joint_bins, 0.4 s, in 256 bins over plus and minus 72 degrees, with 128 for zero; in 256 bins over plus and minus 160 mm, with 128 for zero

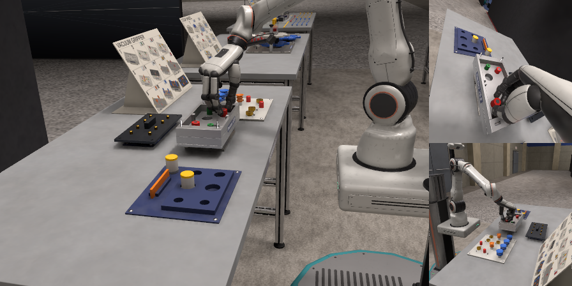R joints 24 5 112 24 73 -116, 540 -55 79, -1 5 -100, 63 78 4, 15, tips 21 49 177, 34 89 179, 9 81 177, -15 61 79, -31 59 72. Torso joints 374. Base. Camera 251 1203 468, 23 -90 -37, -97 -23 -4

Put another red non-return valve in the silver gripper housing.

128 128 128 128 128 128 45 128 126 128 128 132 128 128 131 128 128 128 128 128 128 128 128 128 128 128
